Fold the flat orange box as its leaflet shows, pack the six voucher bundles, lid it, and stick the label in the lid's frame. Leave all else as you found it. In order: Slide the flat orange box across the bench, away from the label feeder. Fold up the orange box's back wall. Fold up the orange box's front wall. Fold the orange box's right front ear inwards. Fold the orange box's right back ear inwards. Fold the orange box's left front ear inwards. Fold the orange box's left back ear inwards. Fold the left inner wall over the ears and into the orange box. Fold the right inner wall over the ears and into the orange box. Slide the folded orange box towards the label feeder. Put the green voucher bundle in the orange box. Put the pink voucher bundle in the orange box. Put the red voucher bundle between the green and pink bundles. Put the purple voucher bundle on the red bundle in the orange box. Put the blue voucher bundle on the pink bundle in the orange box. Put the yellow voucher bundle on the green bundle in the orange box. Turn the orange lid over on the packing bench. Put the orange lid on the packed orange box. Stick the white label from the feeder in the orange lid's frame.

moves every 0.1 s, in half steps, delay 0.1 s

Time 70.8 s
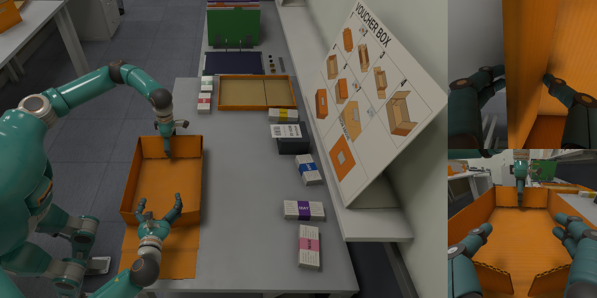C545 R447695387499515599600491502091t500446646i512555647m488554647e383703294 L444708458500600500501500400053t500539645i512470647m488469647e395658514

L501510497t500500501i500506500m500505500
Li500506500m500505500
Li500505500m500505500
Li500501500m500505500
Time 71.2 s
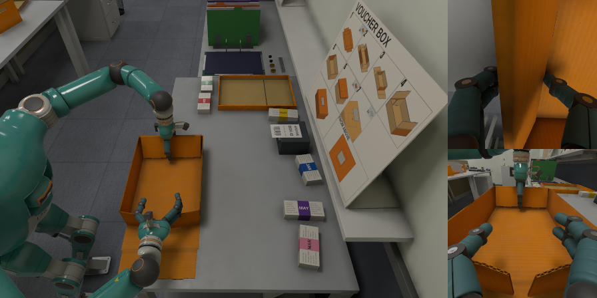C545 R447695387499515599600491502091t500446646i512555647m488554647e383703294 L444710458500600500501500400048t500540645i512476647m488474647e396659514

Lm500505500
Lt500493499i500506498m500504499
L501502502t500479496i500516495m500513496
L502502503t500467490i500524490m500522491
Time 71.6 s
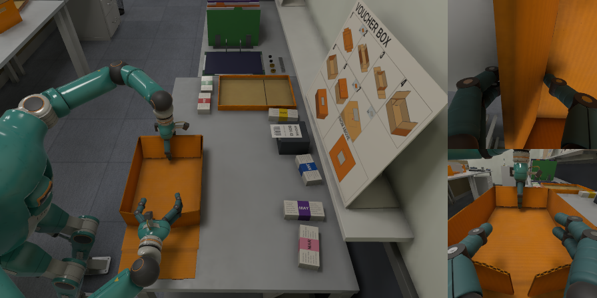C545 R447695387499515599600491502091t500446646i512555647m488554647e383703294 L444710458500600500501500400044t500539646i512478647m488478647e396659514

L502502503t500469490i500525490m500524490
L501500502t500475491i500528489m500527489
L502498503
L500498504t500476491
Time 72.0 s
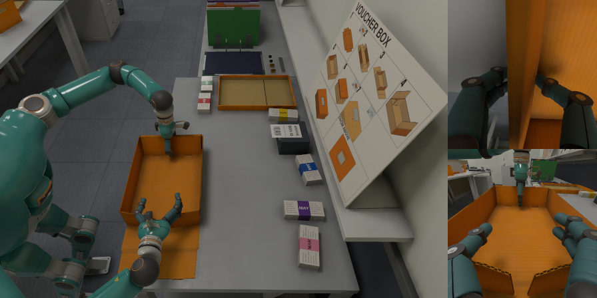C545 R447695387499515599600491502092t500446646i512555647m488554647e383703294 L445710459500600501501501400022t500525643i512486645m488486645e395659515

L500500504m500522490
L501500502i500521490
L501500502t500476490i500523490m500521490
L501498502
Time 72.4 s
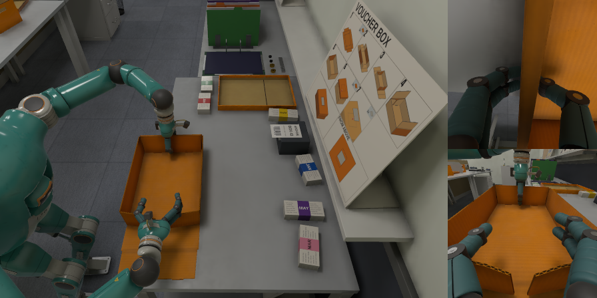C545 R447695387499515599600491502092t500446646i512555647m488554647e383703293 L445710461500600501501501400011t500520642i512492644m488492644e394659515

L500498500t500479491i500521490m500520491
Lt500480491i500520490m500519491
L502500499
hold
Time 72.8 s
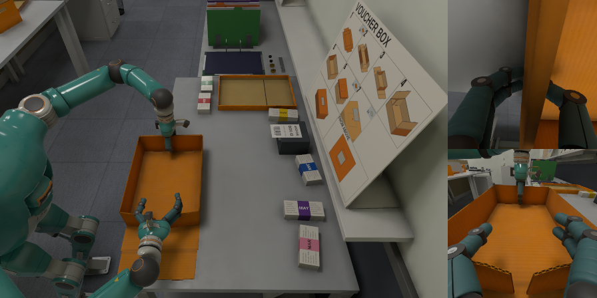C545 R447695387499515599600491502092t500446646i512555647m488554647e383703293 L445710462500600501501501400003t500517643i512497644m488496644e394659516

Lt500478489
L501500497
Rt500527499i500474499m500475499 Lt500488495i500510495m500509495
Rt500539495i500465497m500466497 Lt500501500i500501500m500501500
Rt500544489i500461493m500461493 Lt500502500i500499500m500499500
Rt500531488i500474493m500473493 Lt500502500i500498500m500498500
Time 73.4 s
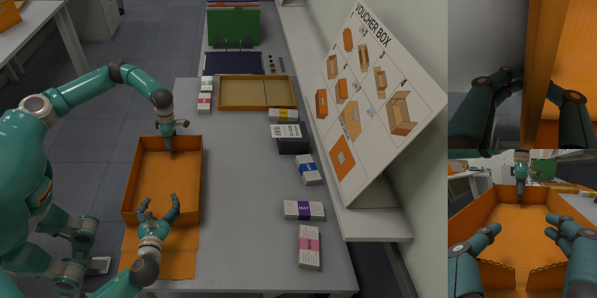C545 R446696387499515599600491502050t500468645i512534647m488535647e383704293 L445710462500600501501501400005t500518643i512496644m488496644e394659516

Rt500510496i500491497m500489497 Lt500503500i500497500m500497500
Rt500492504i500505502m500503502 Lt500508501i500487501m500487501
Rt500483507i500512504m500511503 Lt500518502i500472501m500473501
Rt500482506i500514504m500513503 Lt500525502i500470502m500470502
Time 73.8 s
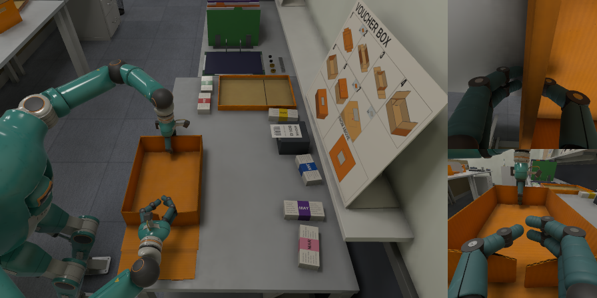C545 R447696387499514599599490502006t500491638i512514642m488515642e383704294 L445710461500600500501500400015t500523643i512491645m488491645e394659516

Rt500485504i500511502m500511502 Lt500529501i500468500m500468501
Rt500489503i500509502m500509502 Lt500529500i500471500m500470500
Rt500492501i500506501m500507501 Lt500521500i500475500m500475500
Ri500504501m500506501
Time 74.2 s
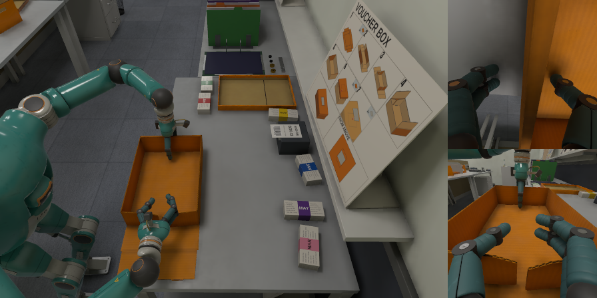C545 R446696387499514599599490502038t500473644i512528646m488527645e383704294 L444710461500600500501500400085t500555646i512453647m488453647e394659516

Rt500496500i500503500 Lt500503500
Rm500504500 Lt500498500
Rt500497501i500502500 Lt500497500
Rt500497501m500503500
R500504500 L500498500
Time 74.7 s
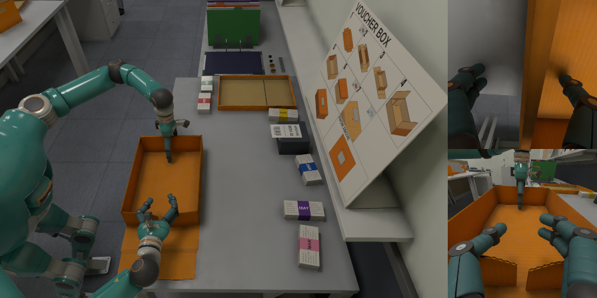C545 R446696387499514599599490502048t500467645i512533646m488532646e383704294 L445710461500600500501500400109t500564646i512438647m488438647e394659516

R500498500t500498500i500501500 L500494500
R502480496497500502500 L502478499
R501452487488500500500m500502500 L503456501
R498430471475500502500e516414469 L502434499
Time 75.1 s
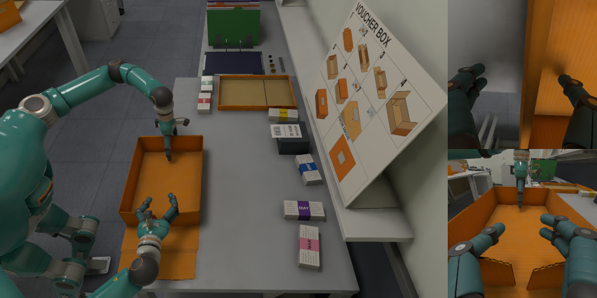C545 R447693386499517599600491502051t500465645i512534646m488533646e383702293 L445707461500600500501500400108t500563646i512438647m488438647e394658516

R492426450455504507500t500499500i500501500e507438477 L500418496e503462489
R486440433447514521500e497374457 L500420481
R480464427453530541500t500499500 L502438458
R474482424464544556500 L505460436498500501500
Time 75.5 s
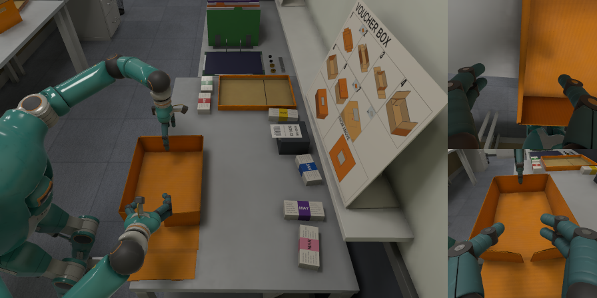C545 R445680375503547588600502496053t500465645i512534646m488534646e386683286 L445690459500600500501500400108t500563646i512438647m488438647e395651513

R467498433475552565500 L506476416497500499500
R467500436479560568500 L507490413e532480442
R466502439480562569500 L504502417e525478446
R464502440481562571500 L503524434
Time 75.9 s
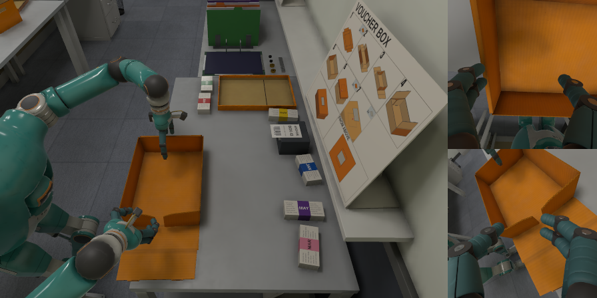C545 R438679359509566574578541454053t500464645i512535646m488534646e375664276 L446686442500600499501499400108t500563646i512438647m488438647e402648502

R466504439483562570500 L503552460498500501500
R467508440483560567500 L503572482
R469516444485552559500 L499578494
R470532448488540545500 L497572499
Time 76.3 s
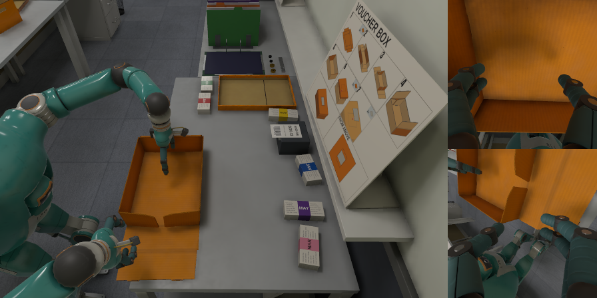C545 R431681346504578562524559423053t500464645i512535646m488534646e367655273 L446697434499600499501499400108t500563646i512438647m488438647e406650496

R470552455493524526500 L500556500
R471568461496510512500 L500542500
R473574468 L500534500
R479564473 L501526502
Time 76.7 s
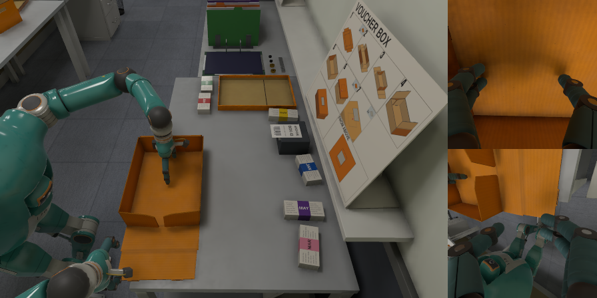C545 R425691337500582558501558418053t500464645i512535646m488534646e359653270 L446708433500600498501498400108t500563646i512438647m488438647e406657497

R484546482 L500518500
R491528489 L500516500
R498512497
hold
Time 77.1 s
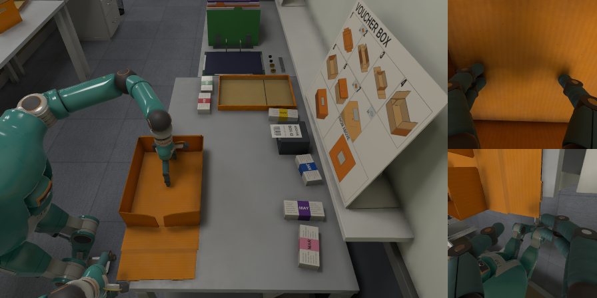C545 R421702333499582558501558418053t500464645i512535646m488534646e353651268 L446711433500600500501500400110t500563646i512436646m488437646e406658497

Li500502500
L500512504m500502500
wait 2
R503500501 Li500502501
hold
R503500501 Lm500501501
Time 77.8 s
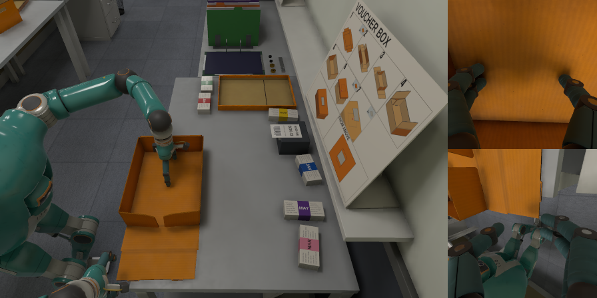C545 R421702333499582558501558418053t500464645i512535646m488534646e353651268 L446711433500600500501500400110t500564646i512437646m488437646e406658497

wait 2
R501512502 L499514503i500502501
R501528502 L499516503m500502501
R501548502 L499520503
R501560506 L499524503t500499499
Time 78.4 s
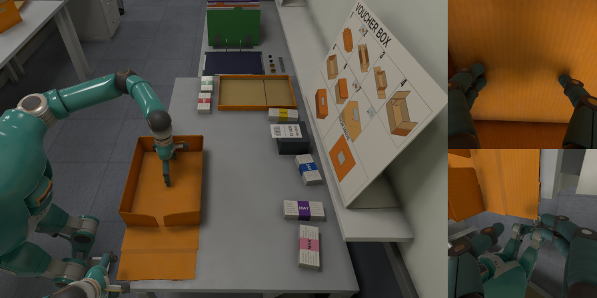C545 R421704333499582558501558418053t500464645i512535646m488534646e354652268 L446711433500600500501500400110t500564646i512437646m488437646e406658497

R501558521 L499526503
R501542532 L499528503t500499500
R501514542e517510504 L500528504i500503502
R502486544e519498507 Lt500499501i500504502
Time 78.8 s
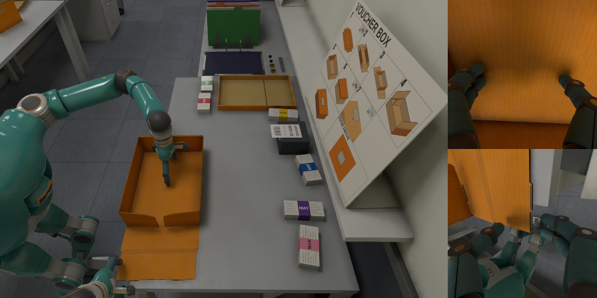C545 R421715337499582558501558418053t500464645i512535646m488534646e356656268 L446711433501600501501501400110t500564645i512437646m488437646e407658496

R505458537e516496507 Lm500503502
R506438529
R511426529
R516422533
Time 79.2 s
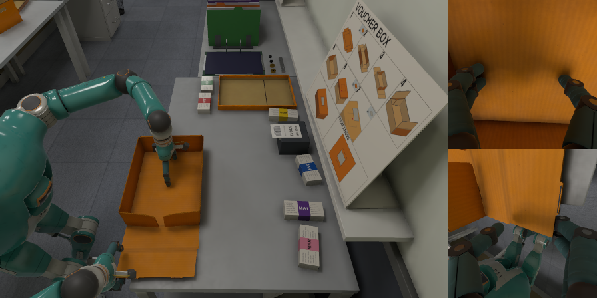C545 R421708345500582557501557418054t500464645i512535646m488535646e360656270 L446711433501600501501501400110t500564645i512437647m488437647e407658496

R523424540 Lt500499501i500505501m500504501
R530430547498500501500
R536438558491500501500
R543446568487500501500e591496558
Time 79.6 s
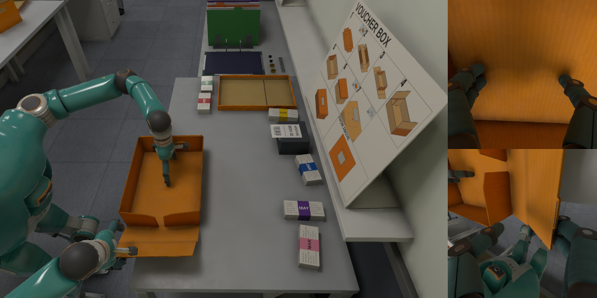C545 R425692352500582557501557418055t500464645i512536646m488536646e368657273 L446711433501600501501501400110t500564645i512437647m488437647e407658497

R551458574479500501500 Li500505501
R557466580474500500500 Lm500504501
R560474585471500499500i500498500
R557482587471500499500i500498501m500498501
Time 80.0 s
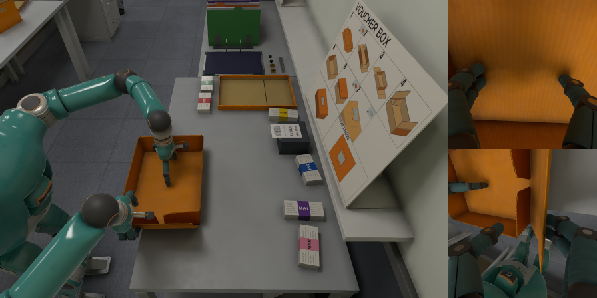C545 R434683365499588547500547412055t500464645i512536646m488536646e389655289 L446711433501600500501500400110t500564646i512437647m488437647e407658497

R546490580474500500500
R533496567480500498500 Lt500498500
R519500545487500499500i500497500
R510502520 Lt500497501
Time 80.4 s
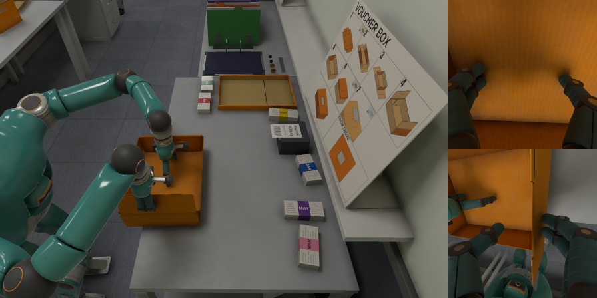C545 R444679382499596528500528404055t500464645i512536647m488536647e404649311 L446711433501600500501500400110t500564646i512437646m488437646e407658497

R506504499m500498499 Lt500497501
R504504481507500500500i500498499
R505508447517500501500 Li500506502
R504512417526500500500
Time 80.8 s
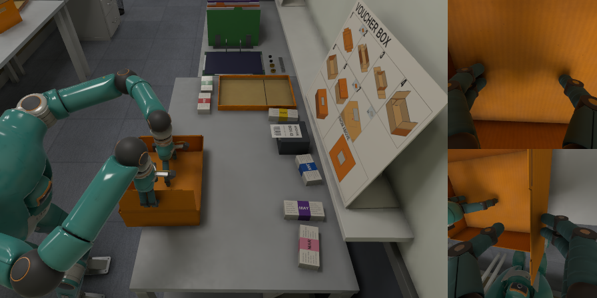C545 R445679384500597526501526403053t500464645i512534647m488534647e404649312 L446711433501600500501500400110t500564645i512437646m488437646e407658497

R504518394535500499500e434536391 Lm500504502
R505524384538500500500e421536394 Lt500497501
R504530379536500501500i500501500m500501500e422532410 Lm500505502
R506534383531500500500 Lt500497501
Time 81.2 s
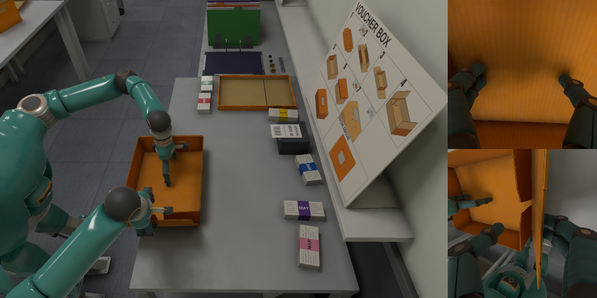C545 R445682363500588548500548412053t500464645i512534646m488534646e391657291 L446711433501600500501500400110t500564645i512437647m488437647e407658497

R506536385526500500500
R505538388522500501500i500501500m500501500
R505548402519500500500
R503558422519500500500 Li500507501
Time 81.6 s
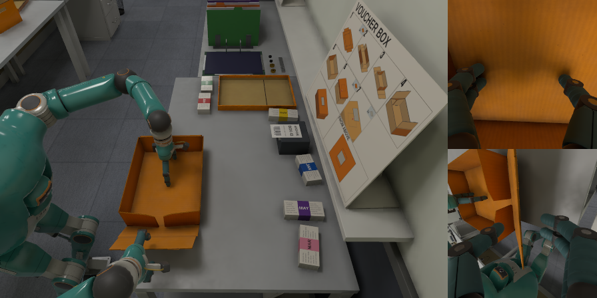C545 R446689338500576565501565424053t500464645i512534646m488535646e377662278 L446711433501600500501500400110t500564646i512437647m488437647e407658497

R504554450514500500500
R505544473508500502500
R503526493503500501500
Lt500496500m500505501
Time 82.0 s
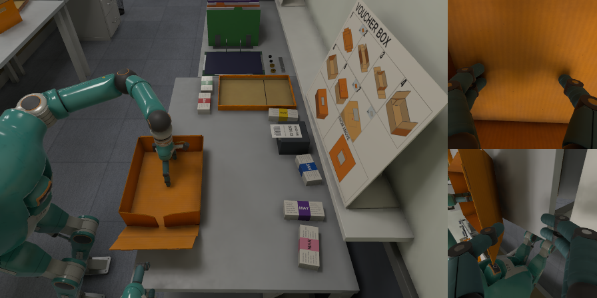C545 R446699327500568573500573432054t500464645i512535646m488535646e372667275 L446711433501600500501500400110t500564646i512437646m488437647e407658497

hold
hold
R504500510503500501500 Lt500496501m500506502
R501498521506500501500 Li500507502
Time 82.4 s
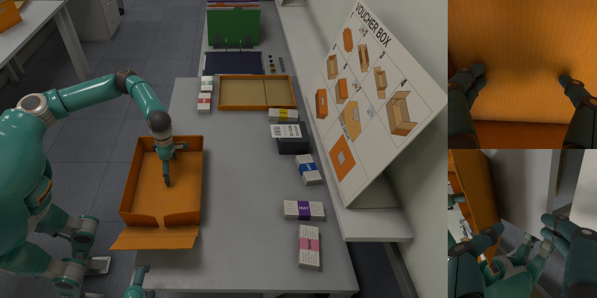C545 R446700327500568573501573432054t500464645i512535646m488535646e372667275 L446711433501600501501501400110t500564645i512437646m488437646e407658496

R500496538507500500500
R501492551507500500500
R503484562e514496508 Lt500495502
R502476567e518490510
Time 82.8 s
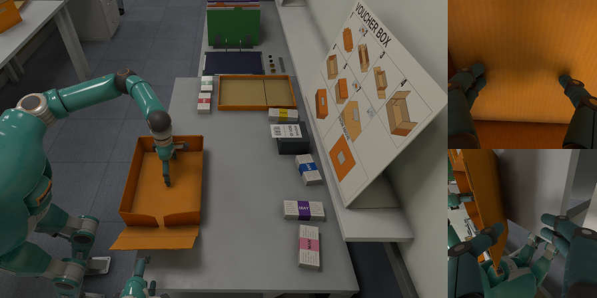C545 R445699334500565576501576435054t500464645i512535646m488535646e373668275 L446711433501600501501501400110t500564645i512437646m488437646e407658496

R503468572
R502468574 Li500507502
R501472577
R502476579t500499500
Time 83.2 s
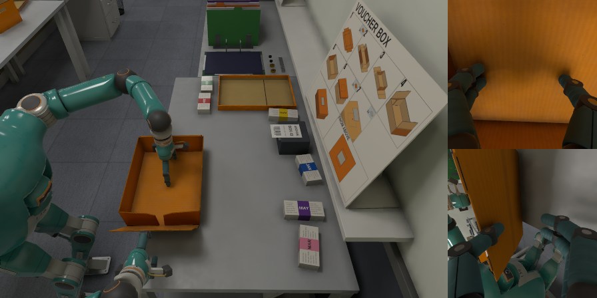C545 R445693347500564577501577436054t500464645i512535646m488535646e377667278 L446711433501600500501500400110t500564646i512437646m488437646e407658497

R502488579503500501500 Lm500507502
R503500576
R503510572498500501500 Lt500495501
R502516567494500501500
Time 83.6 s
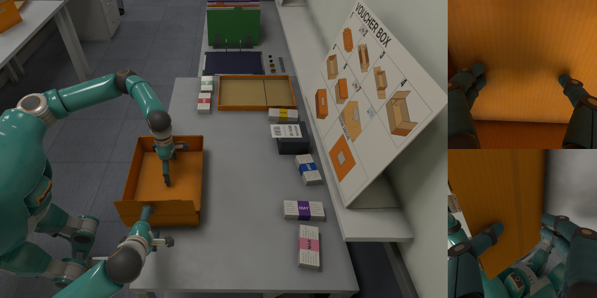C545 R445689365500564577501577436054t500464645i512535646m488535646e383668282 L446711433501600500501500400109t500564646i512437647m488437647e407658497

R502524560482500502500t500499501
R501532554469500500500 Li500508502
R501536542458498501500e543468546 Lt500495500
R501538532451498500500 Lm500508502
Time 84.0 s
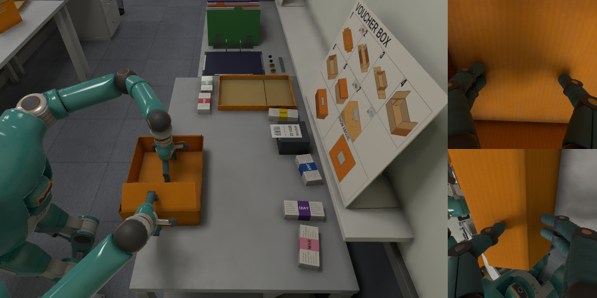C545 R445693377500572569500569428053t500465645i512535646m488535646e390667289 L446711433501600500501500400109t500563646i512437647m488437647e406658497

R502536522446500501500
R502532518443500500500t500498500
R503534512443500500500 Lt500495501
R504542510446500501500
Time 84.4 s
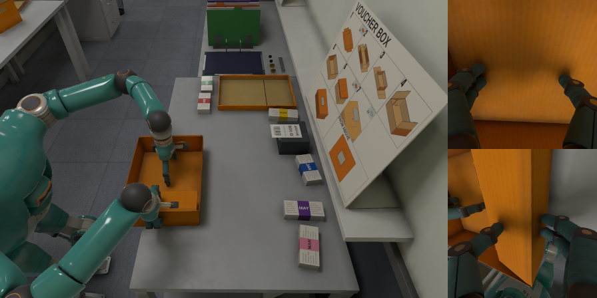C545 R445699382500592539501539408055t500463646i512535646m488535646e400659301 L446711433501600501501501400110t500564645i512437647m488437647e407658496

R502546503453500501500 Lm500508502
R501548494461500501500t500501500 Lt500495502
R504542491474500500500 Li500508502m500508502
R504532491486500500500t500502500
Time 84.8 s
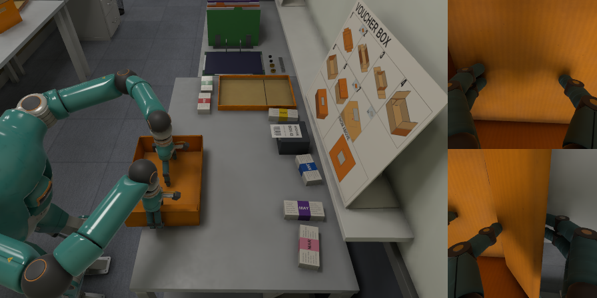C545 R445707382500600507501507400057t500462645i512535646m488535646e406656315 L446711433501600501501501400109t500564645i512438647m488437647e407658496

R502520492
Rt500503500
R503504498
hold
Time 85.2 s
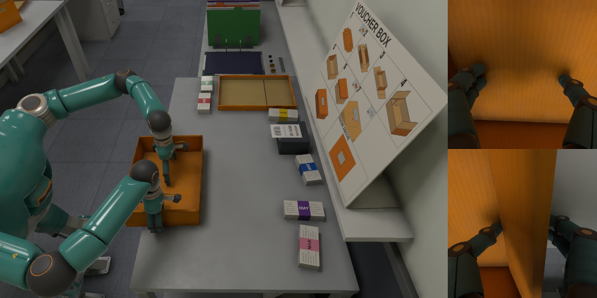C545 R445711381500600501501501400056t500462645i512535646m488535646e407657316 L446711433501600500501500400109t500564646i512438647m488438647e407658497

Rt500503500
Rt500501500i500496500m500496500
R503506501i500495500m500495500
R504508502t500499500i500495500m500495500
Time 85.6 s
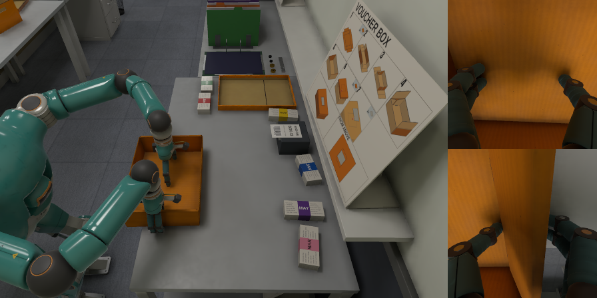C545 R445711381500600501501501400055t500462646i512534646m488535646e407657316 L446711433501600500501500400109t500564646i512438647m488438647e407658497

R502510503t500501500i500495500m500495500 Lt500494501
R503510505t500501500i500495500m500495500
R503510505t500501500i500495500m500495500
R502512503i500495500m500495500
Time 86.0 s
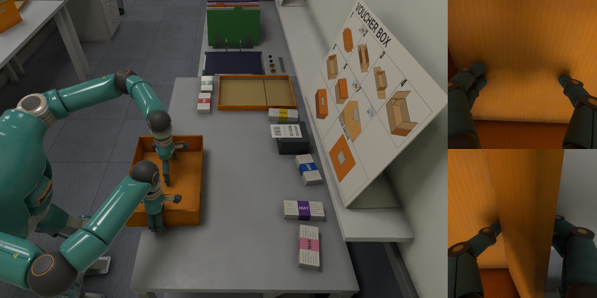C545 R445712381500600501501501400050t500462645i512528647m488528646e407658316 L446711433501600500501500400109t500564646i512438647m488437647e407658497

Rt500506499i500496499m500496499
Rt500520496i500486496m500486496
Rt500532490i500478492m500478492
Rt500534489i500475491m500475491
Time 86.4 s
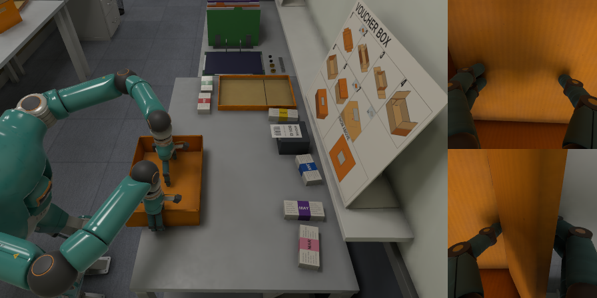C545 R445712381501600501501501400048t500462645i512527647m488527647e407658316 L446711433501600500501500400109t500563646i512438647m488437647e407658497

R502510503498500501500t500529490i500472490m500472490
R503506508t500518494i500472490m500472490
R503506505 Lm500509502
R502508503
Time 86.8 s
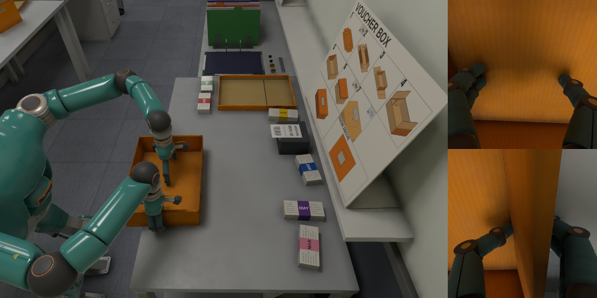C545 R445713380500600500500500400025t500480641i512521645m488522645e407658316 L446711433501600500501500400109t500563646i512437647m488437647e407658497

R503508501t500519493 Li500508501
R502508499 Lm500509501
R503508498
R502508496 Lt500495501
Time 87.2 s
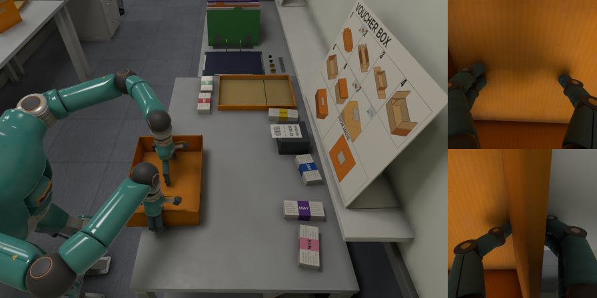C545 R445713380501600501501501400024t500478643i512519646m488519645e407658315 L446711433501600500501500400109t500564645i512438646m488437646e407658497

R503508493 Lm500509502
R503508493 Lt500494501
R503508493t500521491i500479490m500479490
Rt500525490i500476489m500476489 Li500507502
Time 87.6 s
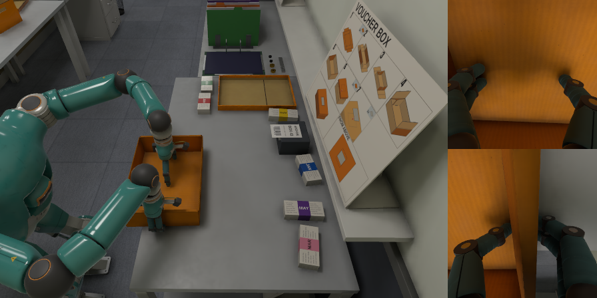C545 R445713379501600501501501400021t500478643i512516645m488516645e406658314 L446711434501600500501500400109t500564645i512438646m488438646e407658497

hold
hold
hold
Li500508503m500509503
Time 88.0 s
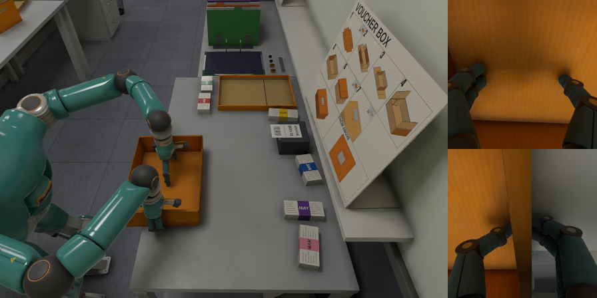C545 R445713378500600501501501400016t500481642i512513645m488513645e406658314 L446711433501600500501500400109t500564645i512438646m488438646e407658497

Rt500520492
hold
Rt500521492i500477489m500477489
hold
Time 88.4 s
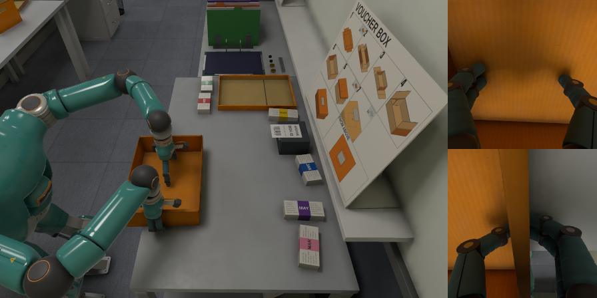C545 R445713378500600501501501400013t500483642i512512645m488512645e406658314 L446711433501600501501501400109t500563645i512438647m488437647e407658496

R504508502498494501500
R502508503498486501500
R503508505497474499500
R501508506497464499500
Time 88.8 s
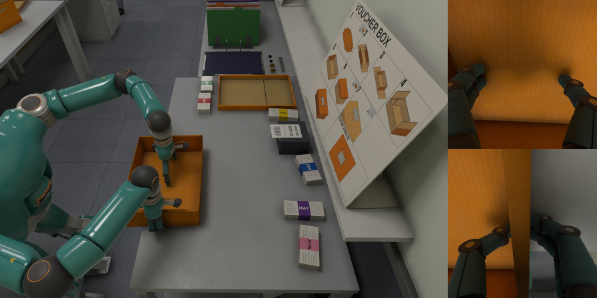C545 R445713378500600501503501400011t500484642i512512645m488511645e406658314 L446711433501600501501501400109t500563645i512438647m488437647e407658496

R501508506498454501500t500517493i500476488 Lt500494502
R503506508498450501500 Li500508502
R503506508500448500500t500515494i500472486m500480490e503494508 Li500508501
R503508508500450500500e502496503 Lt500495501m500510501
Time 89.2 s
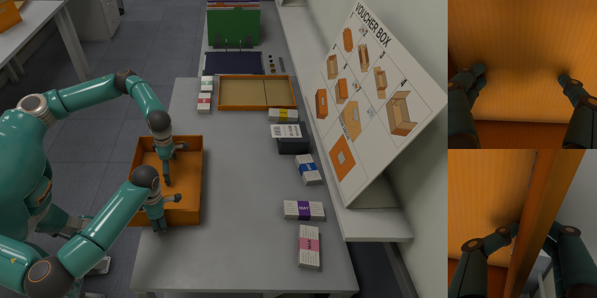C545 R445713377500600500533500406004t500488641i512513645m488506643e406659314 L446711433501600500501500400109t500563646i512437647m488437647e407658497

R501508509502452499500t500517492i500473487m500484491 Le496508509
R501508509500458500500t500521488i500473488m500485492
R502510511501466502500
R499510510501474502500 Lt500495501
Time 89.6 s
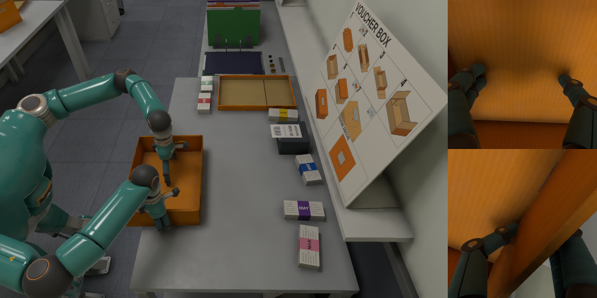C545 R445712377501600499558499419007t500486643i512517647m488503643e406657314 L446711434501600500501500400109t500563646i512437646m488437646e406657497

Ri500470487m500488493 Lm500510502
hold
hold
Rt500512495i500484495m500494497
Rt500499500i500499500m500499500
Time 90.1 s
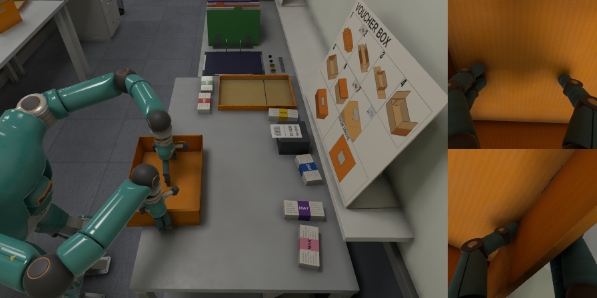C545 R445712377501600499562499422007t500486643i512518647m488503643e406657314 L446711434501600500501500400109t500563646i512438646m488437646e406657497

Rt500498500i500501500m500501500 Li500508502m500510503
Rt500497500i500502500m500502499
Rt500497500i500502500m500503499 Lt500496501
Rt500490502i500506501m500513501
